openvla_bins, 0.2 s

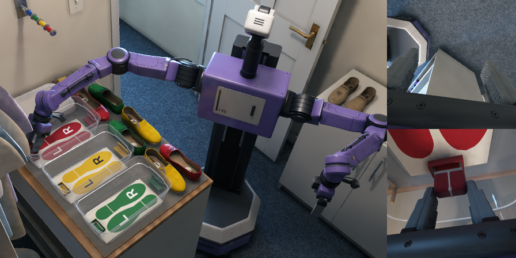R -644 63 1682, -43 82 37, 71 56 -43, 45. L 447 262 1519, -11 69 72, -30 67 -68, 94. Base. Camera 2204, 11 -69 -72

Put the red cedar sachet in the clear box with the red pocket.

127 129 128 128 128 128 115 128 128 128 128 128 128 255 128 128 128
